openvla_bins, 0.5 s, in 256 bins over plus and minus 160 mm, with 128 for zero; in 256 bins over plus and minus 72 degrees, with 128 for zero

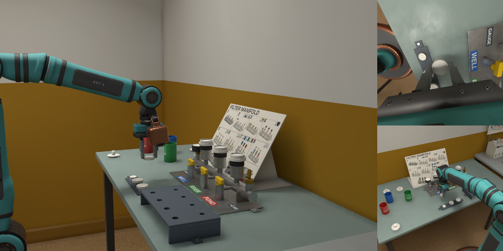R -151 113 1445, -1 99 16, 93 -5 36, 39. Camera 439, 0 -99 -16

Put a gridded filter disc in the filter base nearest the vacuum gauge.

210 85 132 128 128 128 79
